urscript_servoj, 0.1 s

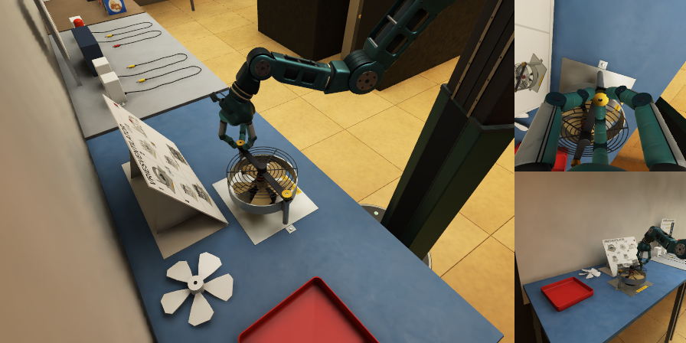R joints -2 25 83 9 -69 166, 582 37 134, 0 0 -100, -96 -28 0, 20, tips 0 -18 152, 16 9 153, -16 9 152. Torso joints 841. Base. Camera 546 717 717, -1 -69 -72, -100 5 -4
servoj([-0.0407, 0.4307, 1.4461, 0.1633, -1.1988, 2.8919])
rq_move(221)
set_thumb([0.000, -0.018, 0.152])
set_index([0.016, 0.009, 0.153])
set_middle([-0.016, 0.009, 0.152])
set_torso([0.841])
set_base([0.000, 0.000, 0.0000])

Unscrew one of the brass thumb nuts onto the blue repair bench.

servoj([-0.0242, 0.4386, 1.4368, 0.2400, -1.2188, 2.7750])
rq_move(246)
set_thumb([0.000, -0.008, 0.148])
set_index([0.001, 0.000, 0.145])
set_middle([-0.003, 0.002, 0.146])
set_base([0.000, 0.000, -0.0001])
